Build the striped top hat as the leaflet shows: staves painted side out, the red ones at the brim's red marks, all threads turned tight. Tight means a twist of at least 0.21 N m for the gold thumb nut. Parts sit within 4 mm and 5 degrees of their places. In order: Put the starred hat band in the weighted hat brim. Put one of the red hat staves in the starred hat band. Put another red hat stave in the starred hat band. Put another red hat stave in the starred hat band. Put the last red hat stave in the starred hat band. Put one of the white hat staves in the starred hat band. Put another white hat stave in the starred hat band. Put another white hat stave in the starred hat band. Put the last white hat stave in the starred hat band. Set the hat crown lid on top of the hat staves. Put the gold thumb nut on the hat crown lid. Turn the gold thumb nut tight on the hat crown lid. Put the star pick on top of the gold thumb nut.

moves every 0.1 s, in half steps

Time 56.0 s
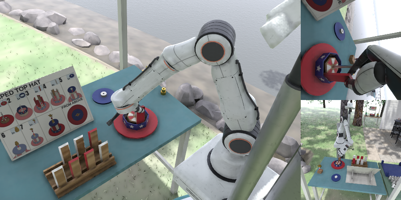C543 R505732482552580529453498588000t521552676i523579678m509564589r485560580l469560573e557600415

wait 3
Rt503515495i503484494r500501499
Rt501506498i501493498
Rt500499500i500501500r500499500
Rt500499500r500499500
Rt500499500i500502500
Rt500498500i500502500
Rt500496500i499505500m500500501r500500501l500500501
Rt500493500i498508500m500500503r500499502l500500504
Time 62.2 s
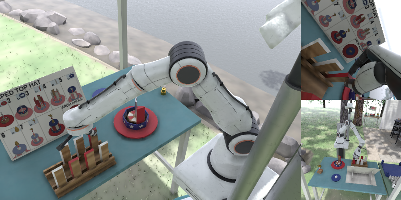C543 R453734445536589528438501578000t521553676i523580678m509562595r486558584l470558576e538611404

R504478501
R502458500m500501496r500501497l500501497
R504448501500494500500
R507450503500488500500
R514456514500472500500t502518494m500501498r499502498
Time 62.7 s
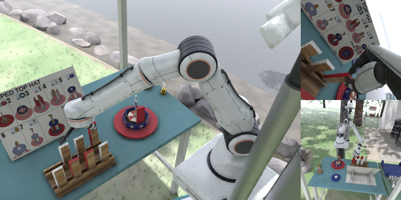C543 R454723446534589530432501573000t521553676i523580678m509563590r486559581l469559573e543606404

R526462527500456502500
R538468539500448502500
R545472548500448502500
R550478555500450502500
R555482559499450504500
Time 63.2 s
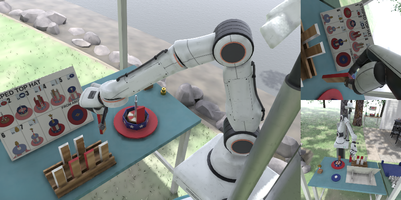C543 R463716459515589543406499533000t521553676i523580678m509564589r485560580l469559572e566595408

R557484559499452504500
R554486555499458504500
R547490544500468502500
R535492533500478502500
R526492527500484502500
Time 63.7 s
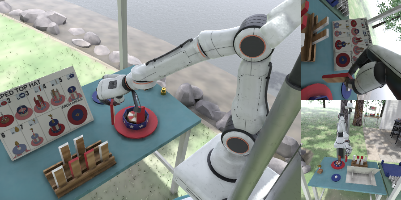C543 R474715472497589545400496501000t521553676i523580678m509564589r485560580l469559572e581592409

R524492525500486500500
R525492523500486500500
R528492524500484500500
R535494533500476500500
R547498544498466500500
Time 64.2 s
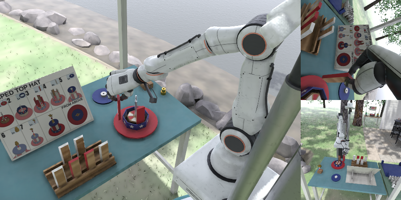C543 R481714479487589545402496481000t521553676i523580678m509564589r485560580l469559572e584592410

R551506545498460500500
R548514540498458500500
R534522527498470498500
R521528517498484498500
R509520507498494498500
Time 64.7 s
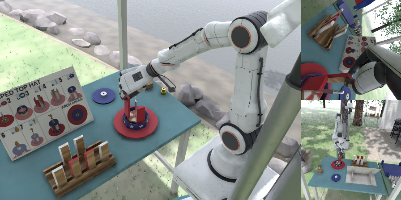C543 R490720487475589538411495454000t521552676i523580678m509564589r485560580l469559572e581593419

R504506501
hold
hold
hold
R500500498502500500500
R495504497
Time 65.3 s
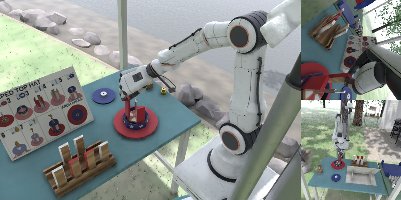C543 R490720487476589538411495454000t521552676i523580678m509564589r485560580l469559572e580593420

R493506495502498498500
R495504495
R497504496
R500506500
R502508500
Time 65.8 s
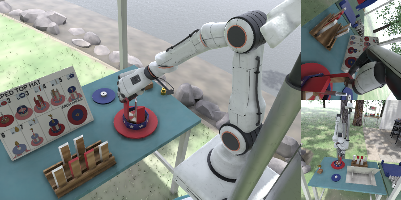C543 R488723486477589539411497454000t521553676i523580678m509564589r485560580l469559572e579594422

R504508499
R502508500
R502508500
R502508500
R502506500
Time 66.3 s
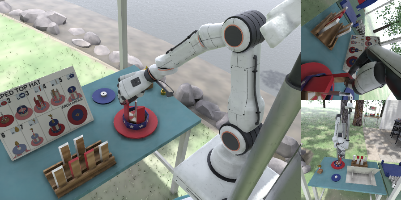C543 R488726486477589539411497454000t521553676i523580678m509564589r485560580l469559572e577595423

R502506500
R502508500
R502508500
R502506500
R502506500
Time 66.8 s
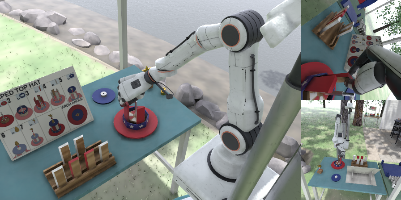C543 R488729486477589539411497454000t521553676i523580678m509564589r485560580l469559572e576595425

R502508500
R502508500
R502508500
R502508498
R502496500
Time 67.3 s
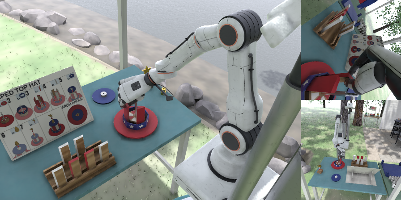C543 R488731486476589539411497454000t521553676i523580678m509564589r485560580l469559572e575596427

hold
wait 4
R502496498t502512496i502488496
Rt500503499i500497499
Rt500499500i500501500
Rt500499500i500502500
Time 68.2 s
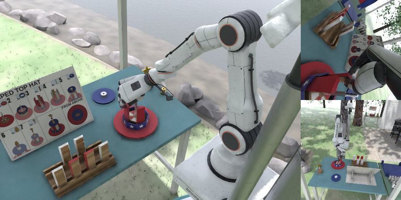C543 R488731486477589539411497454000t521551676i523581678m509564589r485560580l469559572e575596426

Rt500498500i500502500
Rt500498500i499502500
Rt500493500i499507500m500500503r500499502l500499502
Rm500496506r501496505l500499505
Rt500496500m500499508r500498508l500498504
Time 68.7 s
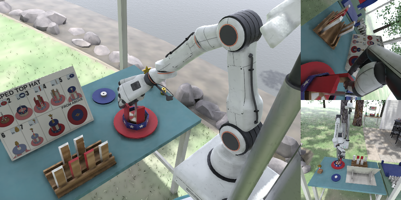C543 R488731486477589539411497454009t521545677i522587678m510563592r486558582l469558574e575596426

Rm500497508r500499505l501498507
R502490500m499501510r500500503l501499505
R502470500r500500503
R499452496500496500500t500496500i499503500l501500502
R493446483503484504500t500491500i499509500r500500503l500500502
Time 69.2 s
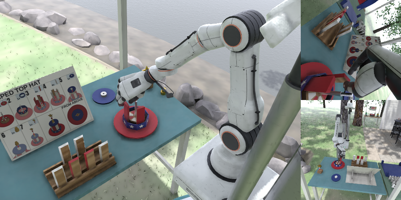C543 R488726486476589538412497453011t521543677i522590678m509562604r486557589l469557581e577595423

R483450468505470505500m500500501r500500503l500500502
R473458449507458503500i500506500r500500503l500499502
R465468436505452503500r500500503l501499501
R460478431503452504500l501499501
R459482427502450502500
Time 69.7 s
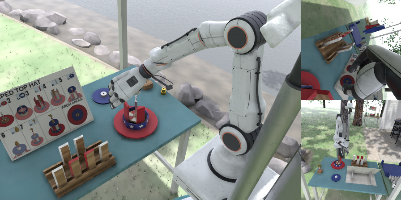C543 R479716471459586531436497423024t521535677i522598678m509562605r486557593l470556584e578594420

R457486427500450502500
R457488425501450504500
R457492425501452504500
R457492423499452504500
R456496421499450504500
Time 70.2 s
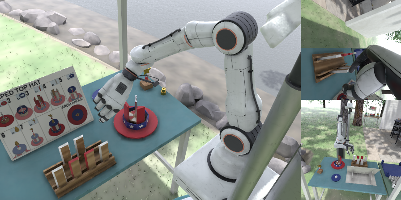C543 R467713450448584511477499403024t521535677i522598678m509562605r486557594l470555584e570596423

R456498421499452504500
R454498422499452504500
R454500420497452507500
R454504420497452507500
R454508422497452507500
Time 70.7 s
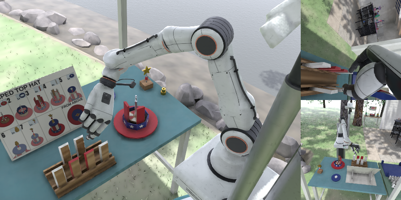C543 R454713427445582487522499402024t521535677i522598678m509562605r486557594l470555584e555603425

R457514423497454507500
R460522429497454508500
R465530440497456508500
R476536457497464505500
R488538475498480502500
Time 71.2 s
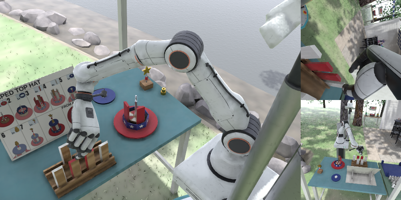C543 R444721408451579463560500420024t521535677i522598678m509562605r486557594l470555584e536615425

R497532492498494502500
R502514500
hold
R504496499
hold
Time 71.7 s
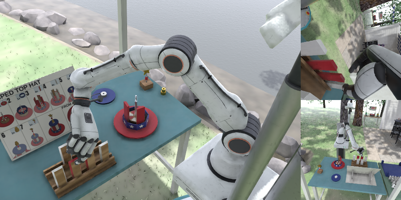C543 R443725407452579461562500422024t521535677i522598678m509562605r486557594l470555584e534618425

R502500500502498500500t501504500i500496500
R502510498502496500500t501505500i500495500
R503520495500496502500i499495500
R504526497500498502500i500496499
R504524501t500499500i500498500
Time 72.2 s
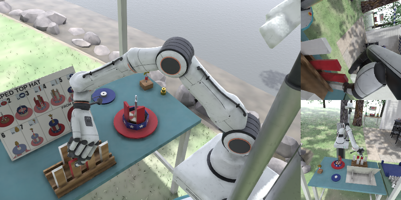C543 R443730406452579461564501423017t522540677i522593678m509562605r486557594l470555584e532620426

R502518502t500502499i500496499
R502512500t501508498i501491498m500500497r500501497l500500498
Rt500499500i499500500m500500499r500500499l500500499
Rt500499500i499500500m500500501r500500501l501500500
Rt499496501i499504501
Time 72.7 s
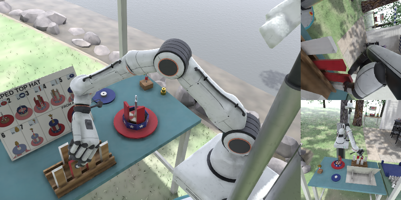C543 R443734406452579461564501423013t522541676i522589678m509562604r486557592l470555583e530622426

Rt499502501i500497501l500500501
hold
Rt500505500i501495500m499500500
Rt500505500i501493500l501500500
Rt500505500
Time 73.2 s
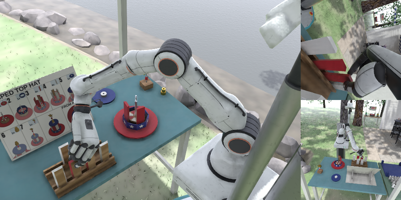C543 R443734406452579461564501423007t521545677i523585678m508562605r486557594l470555585e530621426

Rt500504500i500494500
Rt500505500i500493500m501500500
Rt500505500i501494500
Rt500501500i500497499
Rt501508497i502491496m500500498r500500498l500500498
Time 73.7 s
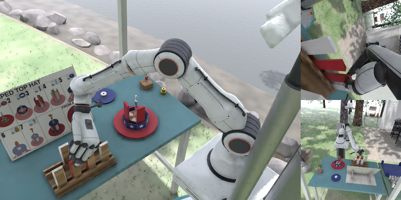C543 R443733406452579461564501423000t521549677i523579679m509562605r486557594l470555585e531621426

Rt502515494i503484493m500499495r500500496l500500496
Rt502520493i503481492r500500496l501500496
Rt502519494i503482493m500500495r500500496l501501496
Rm500500495r500500496l501501496
Rr500500496
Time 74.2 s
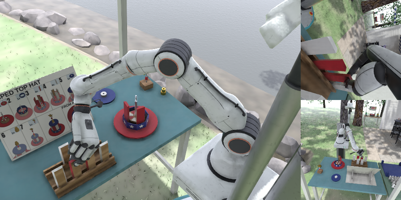C543 R443734406452579461564501423000t521550676i523577678m509561598r486557588l470556579e530622426

Rm500500496r500501496l500501497
Rm500500496r500501496l500501497
R504480499
R504458499m500500496r499501496l500501497
R502442502
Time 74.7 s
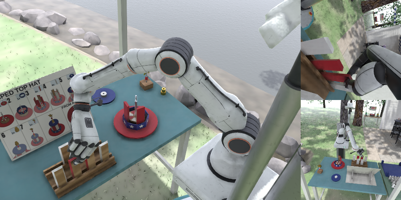C543 R443730406452579461564501423000t521550676i524577678m509561593r486558583l470558575e532620426

R502440502m500501497r499502498l500501498
R502426500
R502406500m500502498r500502499l500501499
R510392511496500501500
R518392528492500503500
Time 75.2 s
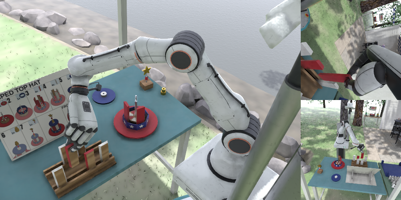C543 R444708407452578461564501423000t521550676i524577678m509564589r486560580l469559572e540612423

R530402552r500501499
R539420573498500498500
R545440589499502496500
R550454596499504496500
R553466600499506496500
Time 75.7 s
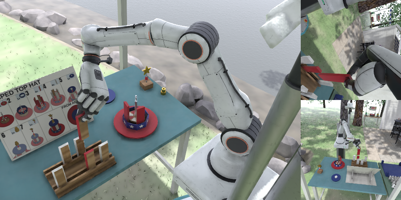C543 R454687427451578460562499422000t521550676i524577678m509564589r486561580l469559572e549607428

R555474605501508496500
R553480604502510498500
R555486603502510498500
R557492605500510498500
R557498605500510498500
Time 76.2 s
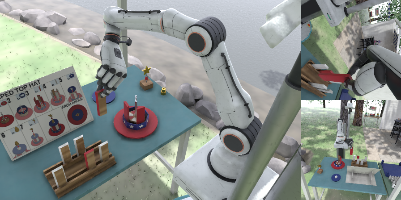C543 R468683456449579465555498416000t521550676i524577678m509564589r486561580l469559572e555608438

R559504605502510498500
R557508603502510498500t504519494
R559514603502510500500
R559522599502508500500
R558534597502506500500
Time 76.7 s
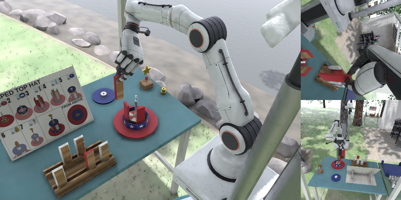C543 R483686485447579469548498412000t522550676i524577678m509564589r486561580l469559572e559613451

R554548593502504500500
R548566582500502498500
R540582565495500497500
R526594541
R512596514
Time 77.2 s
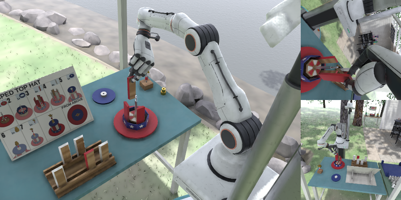C543 R494706504448578467547495412000t522550676i524577678m509564589r486561580l469559572e559628466

R506578499502500500500
R503554495
R503530495
hold
R502498498
